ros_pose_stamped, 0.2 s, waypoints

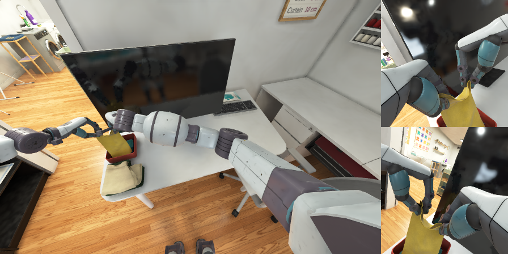R 603 375 534, 11 36 -93, 84 47 28, 0, tips 21 52 154, 31 66 156, 5 56 152. L 589 462 532, 24 -30 -92, -95 13 -30, 0, tips 20 -50 152, 30 -66 155, 6 -65 154. Base. Head -5 48. Camera 104 -7 1073, 67 -6 -74, -9 -100 0
right_pose: {position: {x: 0.6032, y: 0.3752, z: 0.5340}, orientation: {x: -0.480, y: -0.856, z: -0.187, w: 0.041}}
right_gripper: {position: 0.0000}
right_thumb: {thumb_x: 0.0210, thumb_y: 0.0515, thumb_z: 0.1538}
right_index: {index_x: 0.0306, index_y: 0.0656, index_z: 0.1558}
right_middle: {middle_x: 0.0055, middle_y: 0.0561, middle_z: 0.1521}
left_pose: {position: {x: 0.5888, y: 0.4617, z: 0.5319}, orientation: {x: 0.627, y: -0.753, z: 0.198, w: 0.003}}
left_gripper: {position: 0.0000}
left_thumb: {thumb_x: 0.0204, thumb_y: -0.0504, thumb_z: 0.1518}
left_index: {index_x: 0.0302, index_y: -0.0663, index_z: 0.1546}
left_middle: {middle_x: 0.0065, middle_y: -0.0650, middle_z: 0.1536}
base: {forward: 0.0000, left: 0.0000, turn_left: 0.000}
head: {pan: -0.086, tilt: 0.836}

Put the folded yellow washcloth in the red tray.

right_pose: {position: {x: 0.6116, y: 0.3765, z: 0.5315}, orientation: {x: -0.479, y: -0.856, z: -0.191, w: 0.037}}
right_gripper: {position: 0.0003}
right_thumb: {thumb_x: 0.0260, thumb_y: 0.0885, thumb_z: 0.1363}
right_index: {index_x: 0.0280, index_y: 0.0372, index_z: 0.1429}
right_middle: {middle_x: 0.0069, middle_y: 0.0488, middle_z: 0.1486}
left_pose: {position: {x: 0.5972, y: 0.4641, z: 0.5289}, orientation: {x: 0.627, y: -0.753, z: 0.200, w: 0.000}}
left_thumb: {thumb_x: 0.0257, thumb_y: -0.0805, thumb_z: 0.1378}
left_index: {index_x: 0.0287, index_y: -0.0436, index_z: 0.1440}
left_middle: {middle_x: 0.0069, middle_y: -0.0556, middle_z: 0.1487}
base: {forward: -0.0001, left: 0.0000, turn_left: 0.000}
